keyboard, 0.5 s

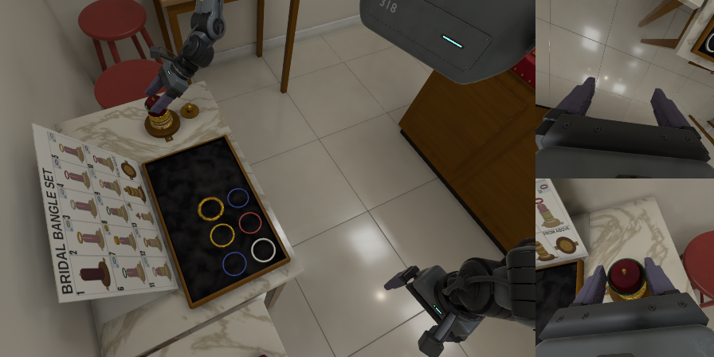R -315 713 665, -71 63 -32, -41 0 91, 64. L 302 601 68, -5 100 1, -59 -3 81, 94. Base. Camera 829, 4 87 49, 100 -5 0

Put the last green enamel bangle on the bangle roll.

R> f21 x5
